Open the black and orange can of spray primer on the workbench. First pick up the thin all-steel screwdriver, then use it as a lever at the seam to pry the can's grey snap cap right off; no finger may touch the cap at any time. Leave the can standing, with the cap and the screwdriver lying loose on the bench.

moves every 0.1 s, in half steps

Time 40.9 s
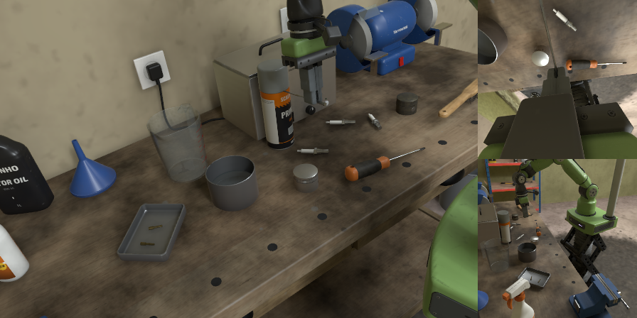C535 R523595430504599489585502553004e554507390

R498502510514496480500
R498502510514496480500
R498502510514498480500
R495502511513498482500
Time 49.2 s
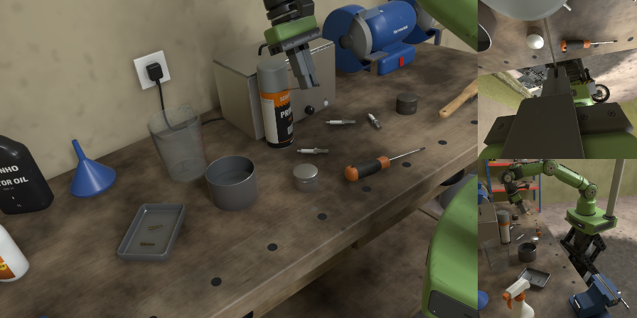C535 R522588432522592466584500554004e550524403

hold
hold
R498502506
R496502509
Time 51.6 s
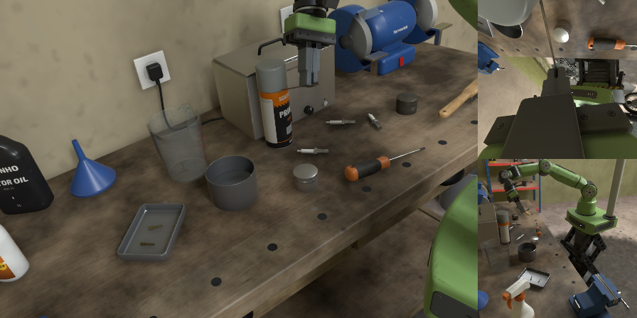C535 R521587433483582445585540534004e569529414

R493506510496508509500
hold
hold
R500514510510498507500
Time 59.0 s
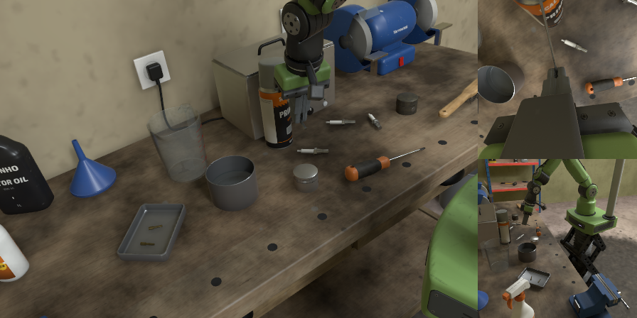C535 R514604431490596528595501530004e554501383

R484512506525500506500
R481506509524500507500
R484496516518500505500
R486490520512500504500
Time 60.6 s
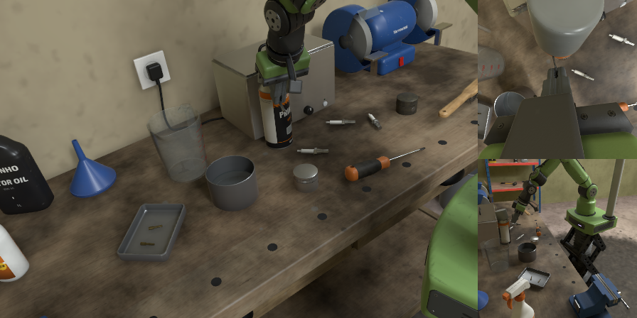C535 R506597444487590542595500530004e549504384

R503440500488500496500
R503430502490500498500
R501430506494500498500
R500436510
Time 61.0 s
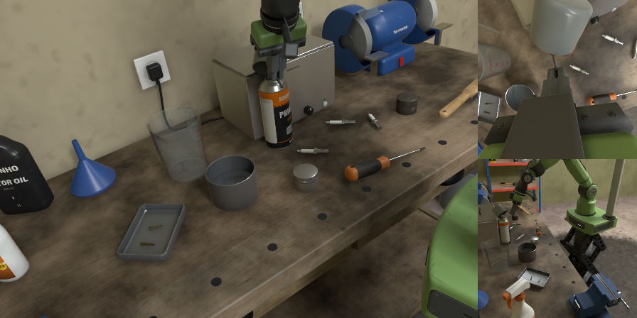C535 R506583445488593536595500530004e552501382

R499452509
R499466509503500502500
R499482504
hold
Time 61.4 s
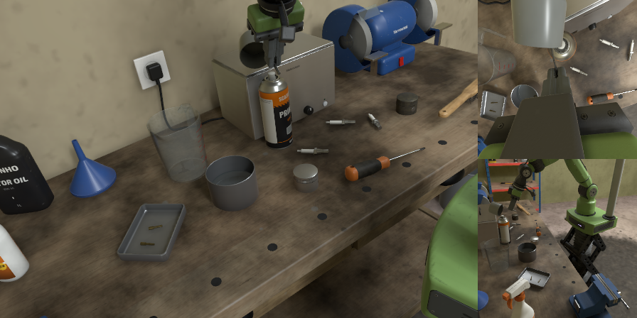C535 R505578446488592537595500530004e553500380

hold
hold
hold
hold
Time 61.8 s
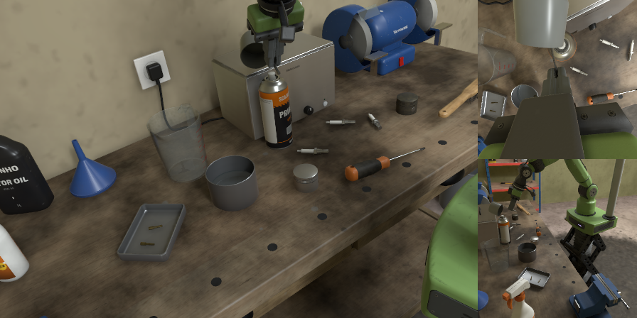C535 R505578446488592537595500530004e553500380

hold
R503496500
hold
hold
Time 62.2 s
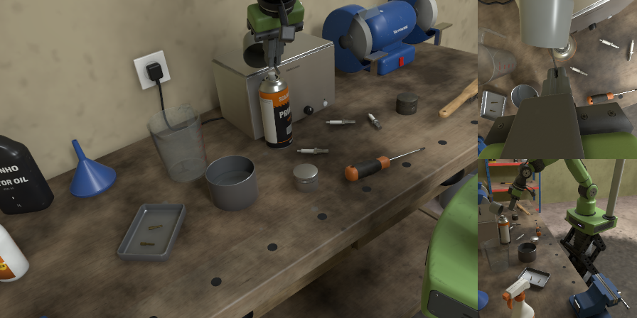C535 R505578446488592537595500530004e553500380

hold
hold
hold
hold
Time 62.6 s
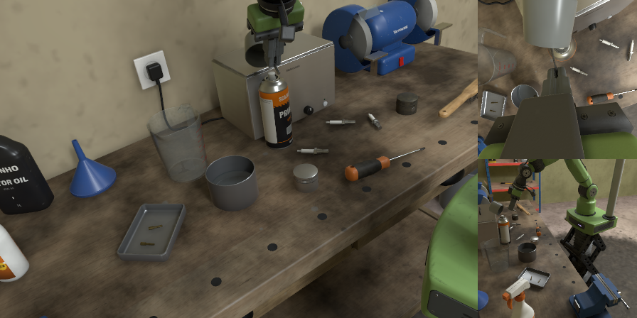C535 R505578447488592537595500530004e553500380

hold
hold
hold
hold
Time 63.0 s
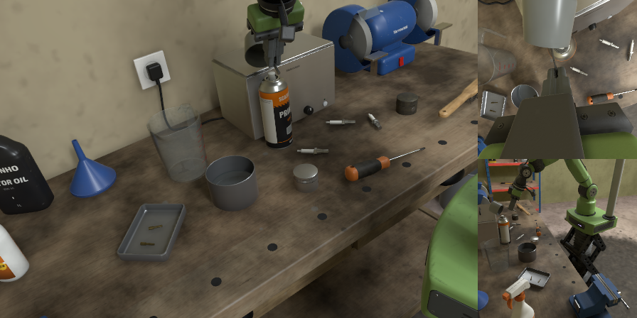C535 R505578446488592537595500530004e553500380

hold
hold
hold
hold
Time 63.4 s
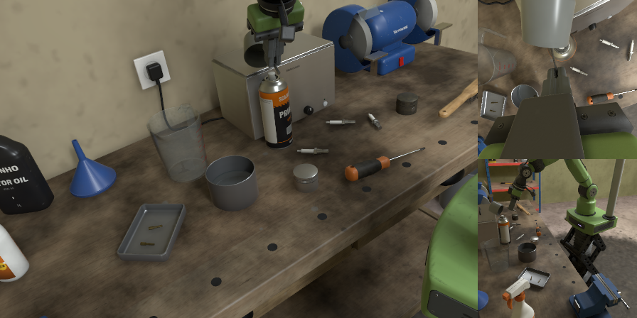C535 R505578447488592537595500530004e553500380

hold
hold
hold
hold
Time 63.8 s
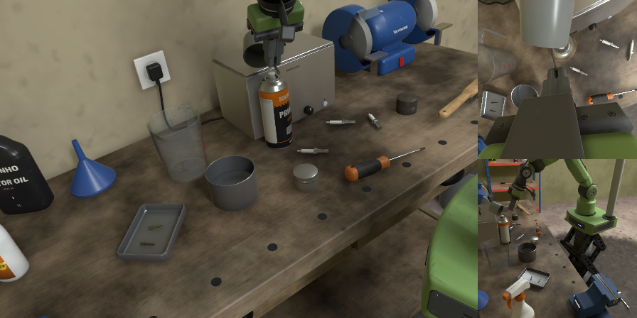C535 R505578447488592537595500530004e553500380

hold
hold
hold
hold
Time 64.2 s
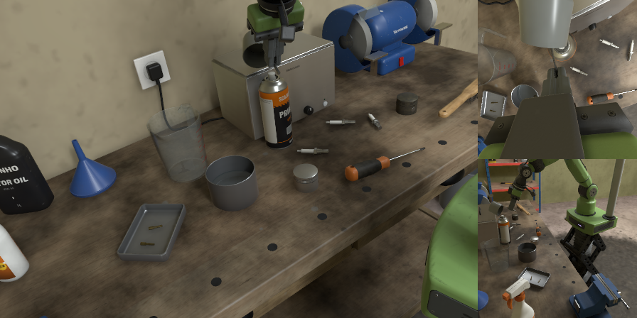C535 R505578447488592537595500530004e553500380

R499498492
R494500481500498500500
R486502464500494500500
R481504447500490500500
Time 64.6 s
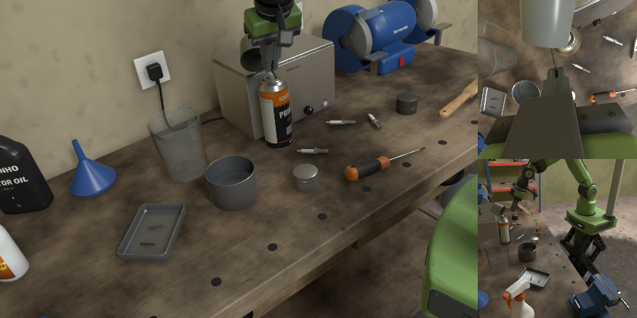C535 R503578441487592537594500533004e553499379

R474510436498490499500
R472520432497490498500
R477542442495490497500
R485562455494492498500
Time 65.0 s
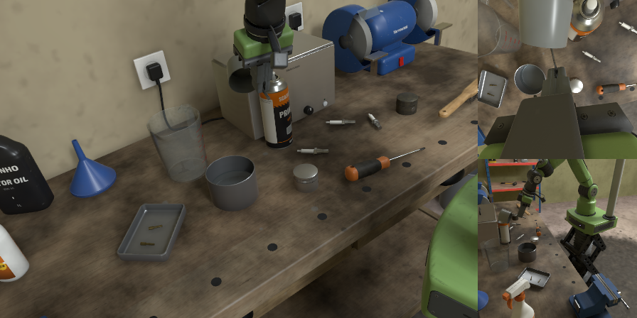C535 R497585429486593534592499540004e551498375

R492582470492496497500
R497594481491500496500
R498598486490500498500
R499594487488500496500
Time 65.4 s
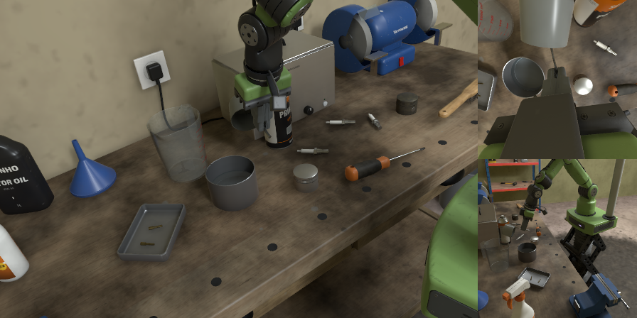C535 R495605425488595527592500540004e544506380

R501586488485500494500
R502578490481500492500
R503564492477500491500
R504550491477500491500
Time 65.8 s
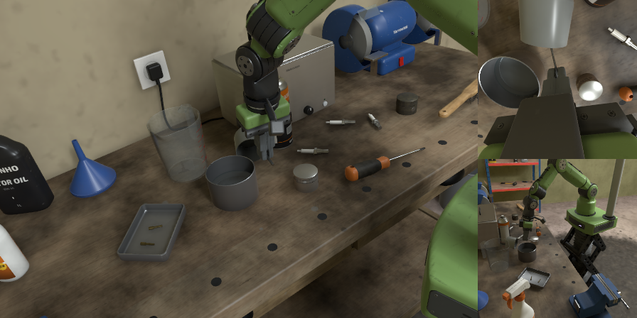C535 R495621423494599513592500540004e538517387

R507536490479500492500
R509526484483500493500
R514520473485500494500
R520516461489500495500
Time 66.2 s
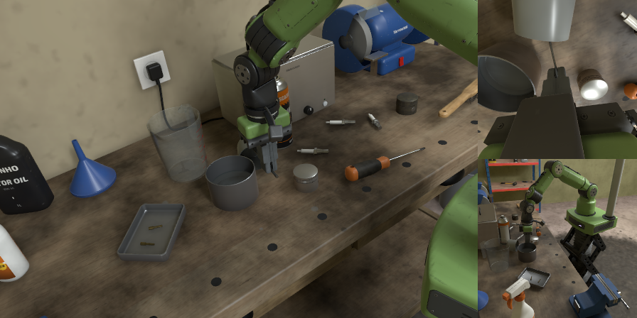C535 R497627418499600501592500540004e537523391

R526516452491500496500
R526518450492500497500
R520522458
R516526470498500499500
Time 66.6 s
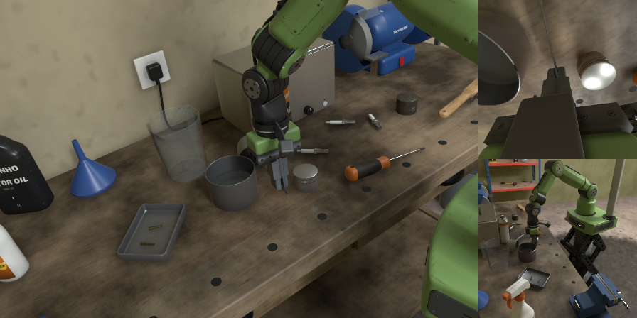C535 R501631409501600497592500540004e537522391

R510526485
R506522495
R503514500
R503506500
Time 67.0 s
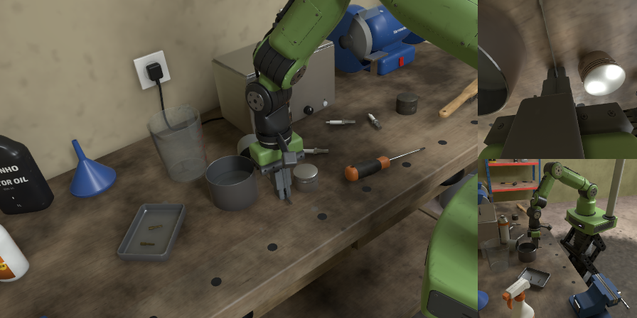C535 R502636408502600496592500540004e536525392

hold
hold
R503498500
hold
R503498500500500500515
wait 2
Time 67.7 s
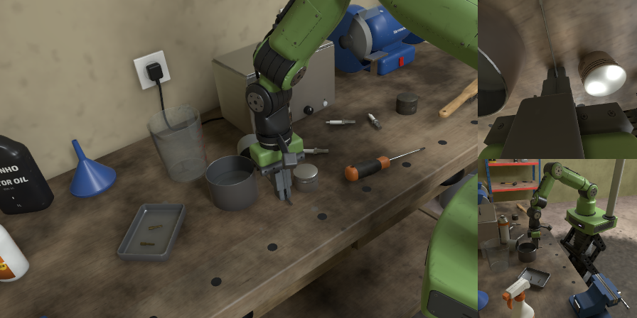C535 R502636408502600496592500540004e536525392

hold
hold
hold
hold
R503490500
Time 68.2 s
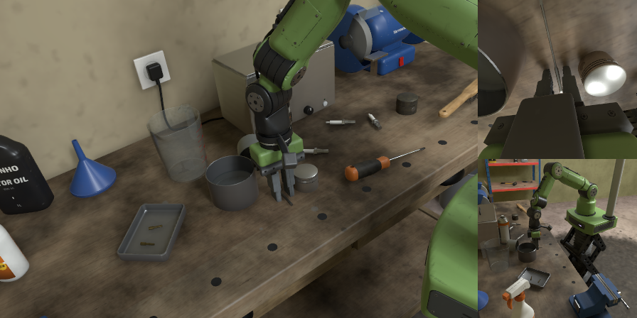C535 R502636408502600496592500540019e536525392

R503480500
R503466500
R506452502503500502532
R513440516513498506500
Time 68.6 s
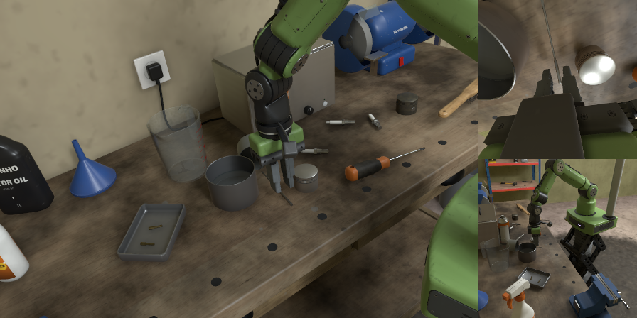C535 R502628408501600498592500540019e538520390

R520434531522496513500
R527436553535494520500
R530444569546494525540
R528452583555492529540
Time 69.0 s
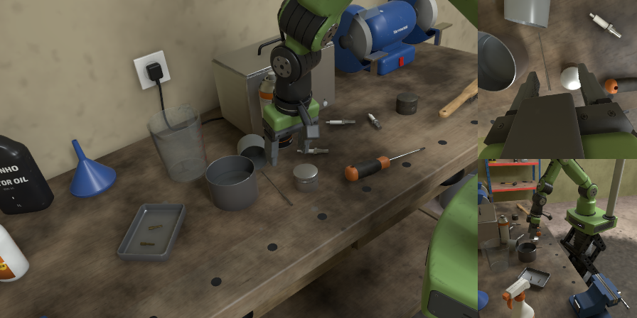C535 R507616420485596525590502544073e545508385

R523458592560492532529
R519462599564492535500
R514466598565492536500
R512470584559492531500
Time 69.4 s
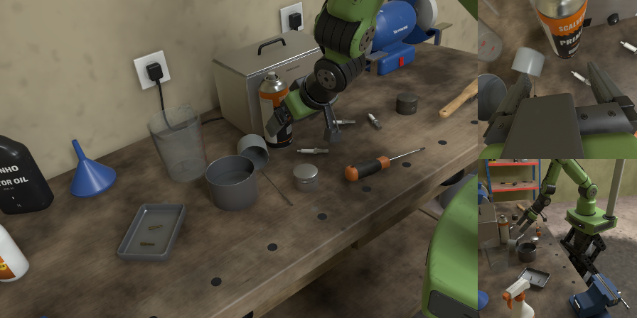C535 R511609439463570561586502551094e548507386

R509474567548492526500
R507482546533494518500
R505488528521498512500
R504492512
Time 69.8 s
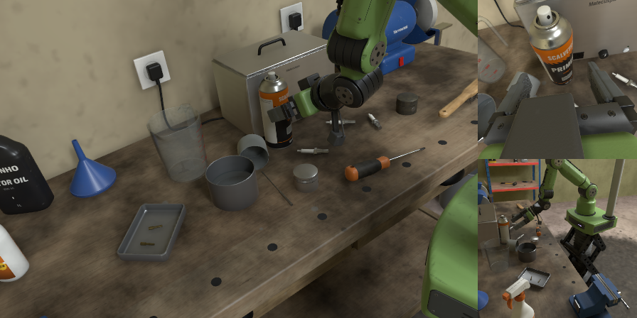C535 R512606448454551573585500553094e548513393

R502496504503500502500
hold
hold
R499500504502500501500
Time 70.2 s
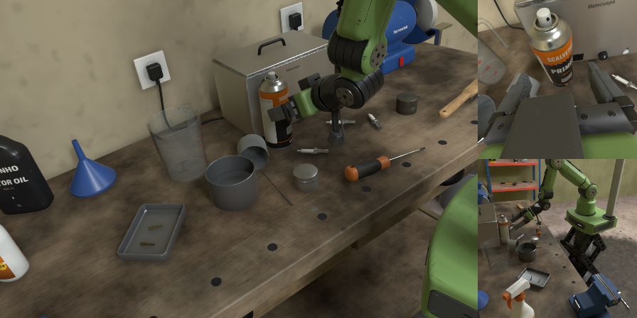C535 R512606449454550573585500553094e547514393

R495502511503500502500
R487506522505500503500
R480508532507500505500
R475510539508500506500
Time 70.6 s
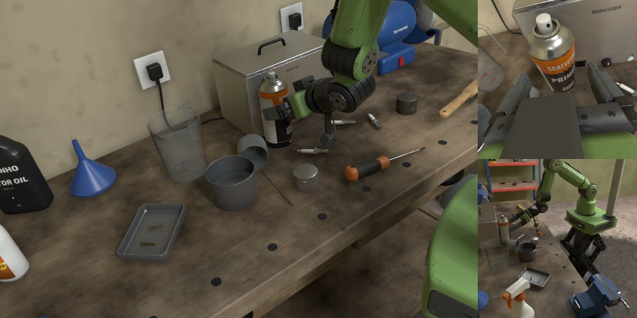C535 R508608454452546575584500554094e546518395

R474510540510500507500
R475510539511500505500
R479508534509500504500
R484506526507500505500
